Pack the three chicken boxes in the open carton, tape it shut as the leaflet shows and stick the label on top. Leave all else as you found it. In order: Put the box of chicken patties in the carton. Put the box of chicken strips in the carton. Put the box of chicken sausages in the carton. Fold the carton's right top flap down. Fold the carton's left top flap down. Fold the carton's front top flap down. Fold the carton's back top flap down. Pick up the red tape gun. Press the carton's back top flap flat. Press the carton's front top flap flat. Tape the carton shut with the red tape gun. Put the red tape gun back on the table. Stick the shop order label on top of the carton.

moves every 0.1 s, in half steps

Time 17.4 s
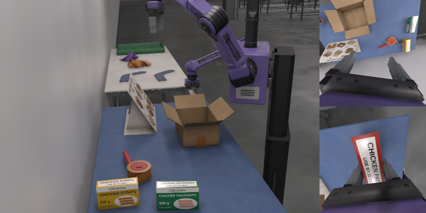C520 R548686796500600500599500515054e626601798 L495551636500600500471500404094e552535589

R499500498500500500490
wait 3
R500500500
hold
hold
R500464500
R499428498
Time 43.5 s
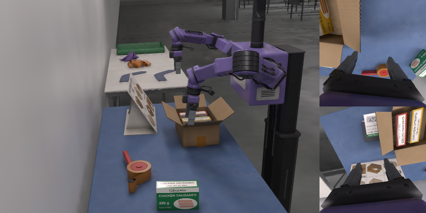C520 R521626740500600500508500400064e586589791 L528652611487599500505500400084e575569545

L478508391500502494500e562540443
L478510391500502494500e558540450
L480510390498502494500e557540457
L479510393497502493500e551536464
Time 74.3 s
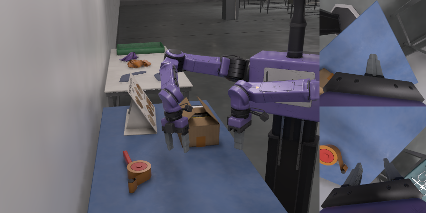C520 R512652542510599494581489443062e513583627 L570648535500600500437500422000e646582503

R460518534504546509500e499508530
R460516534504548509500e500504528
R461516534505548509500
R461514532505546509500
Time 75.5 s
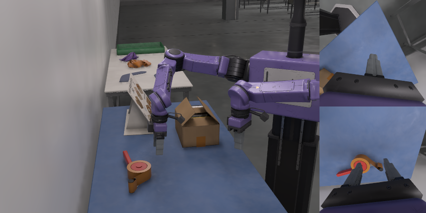C520 R492661560492600502512503401062e513585638 L570648535500600500437500422000e646582503

R462516536504546509500
R462514536504546509500
R462516536504546509500
R462516536505548509500
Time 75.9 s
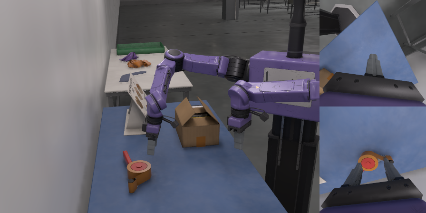C520 R485664566488599507484505401062e513586639 L570648535500600500437500422000e646582503

R462516536505548509500
R462514536505546509500
R462514536504546511500
R462514536504546511500e499504496
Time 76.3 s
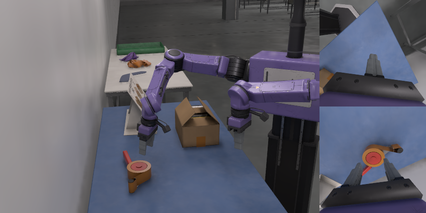C520 R478666572485598514457506410062e513585639 L570648535500600500437500422000e646582503

R462516536504548511500e499506496
R462516536505546509500e499508496
R462516536505546509500e499502492
R464514535505546509500e498504488
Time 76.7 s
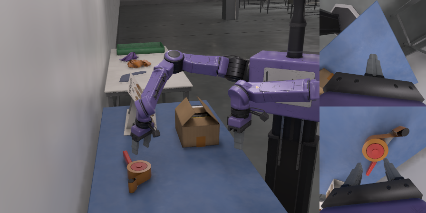C520 R472669578485597521433506426062e513586638 L570648535500600500437500422000e646581503

R464514535504548509500e498502490
R465514537504548509500
R465516537504546509500
R465516537505546509500
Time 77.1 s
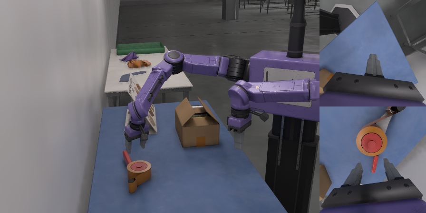C520 R466672584487595527415503447062e513587636 L570648535500600500437500422000e646581503

R464516535505546509500
R467514532505544509500
R477508524503532507500
R488504513
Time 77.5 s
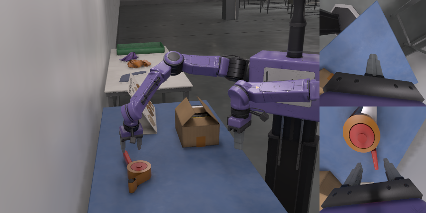C520 R461674589490594532406501467062e512587633 L570648535500600500437500422000e646581503

hold
R500500500
hold
hold
hold
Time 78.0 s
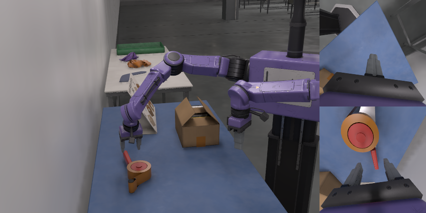C520 R460674589490594532405500469062e512587632 L570648535500600500437500422000e646581503

hold
hold
R502498499
hold
hold
R500500500
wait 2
R492532512
R484564525500498500500
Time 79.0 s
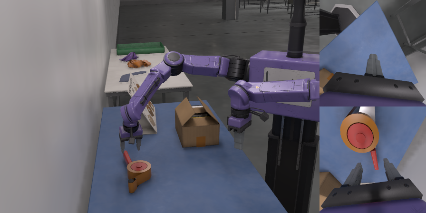C520 R460676590490594532405500469062e512587632 L570648535500600500437500422000e646581503

R479590536e498536488
R480594537e498540488
R485592533e497544486
R489584532
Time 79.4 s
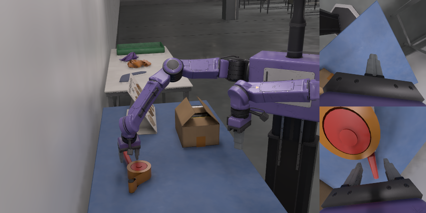C520 R457692596490594533405501469062e512594629 L570648535500600500437500422000e646582503

R492568524
R494548517
R497526510
hold
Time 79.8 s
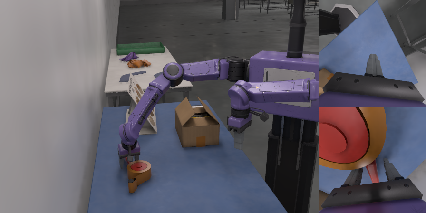C520 R456700599490594533405500469062e512599627 L570648535500600500437500422000e646581503

R500502500
R500500500500500500460
R500500500500500500460
R500500500500500500460
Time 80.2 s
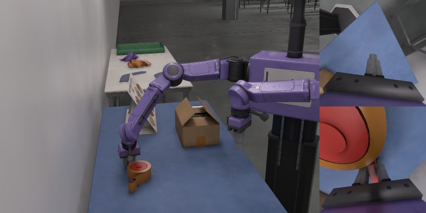C520 R456701599489594532405500469026e512599627 L570648535500600500437500422000e646582503

R500500500500500500490
R500500500500500500490
R500500500500500500490
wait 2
R500468500
R500438500
R501410497
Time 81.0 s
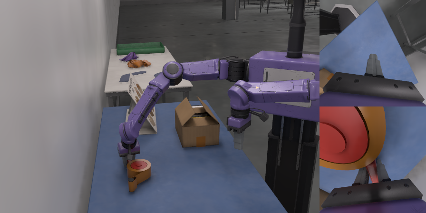C520 R455697599489594533405500468026e512597628 L569648535500600500437500422000e646582503

R504398499e505460552
R504386499e505466554
R502378499
R500368500
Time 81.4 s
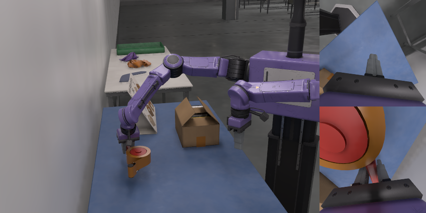C520 R456679599489594533405500468026e512590637 L570648535500600500437500422000e646582503

R502362499
R502358499
R502356499e509478529
R502356499
